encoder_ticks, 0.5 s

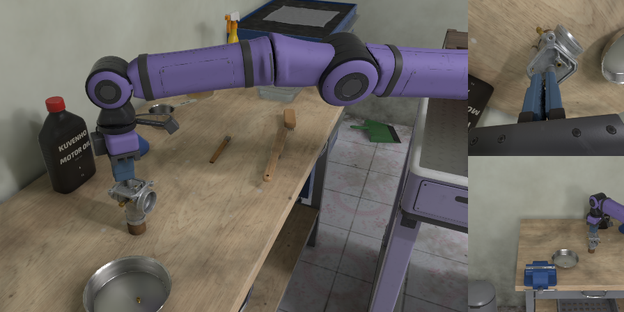R joints 54 76 -14 19 14 82 160, 723 -809 151, 2 -3 -100, 63 78 -1, 5. Camera 1234 -332 622, -76 -35 -55, -42 91 -1
2664,2918,1886,2269,2210,2985,3870,5

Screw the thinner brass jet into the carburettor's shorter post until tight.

2665,2920,1888,2266,2212,2987,3872,14
